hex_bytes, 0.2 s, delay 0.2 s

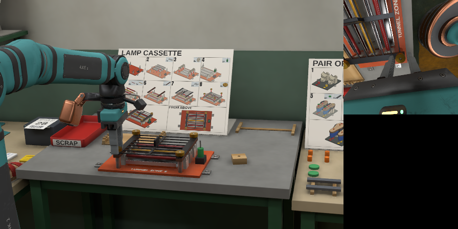R -178 528 1492, 0 100 1, -19 1 -98, 34. Camera 598, -1 28 96, 100 4 0

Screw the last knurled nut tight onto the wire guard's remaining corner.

7FD7F88017FE7FC666B0B
